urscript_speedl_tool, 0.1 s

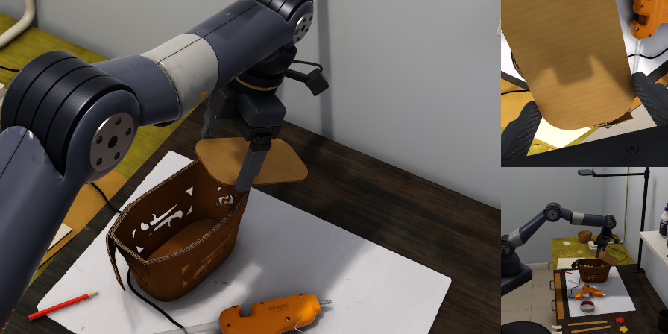R 17 776 771, -23 97 -13, 46 -1 -89, 95. Camera 995, 5 72 70, 100 -6 0

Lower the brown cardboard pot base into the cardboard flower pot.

speedl(in_tool([-0.168, -0.026, 0.037, -0.36, -0.57, -0.96]), a=5)
rq_move(39)
